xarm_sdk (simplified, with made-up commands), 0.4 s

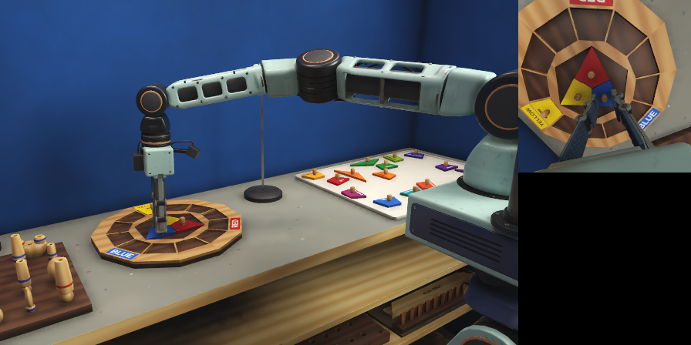R 559 444 40, 1 4 -100, -98 22 0, 28. Base. Camera -357 744 448, 81 -51 -30, -53 -85 -2
arm.set_servo_cartesian([559.3, 444.3, 40.4, 179.9, 2.3, -102.5])
arm.set_gripper_position(173)
base.move(0.0, 0.0, 0.0)

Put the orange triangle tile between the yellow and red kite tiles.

arm.set_servo_cartesian([559.4, 444.1, 47.2, 179.8, 2.4, -102.6])
arm.set_gripper_position(176)
base.move(0.0, -0.3, 0.0)
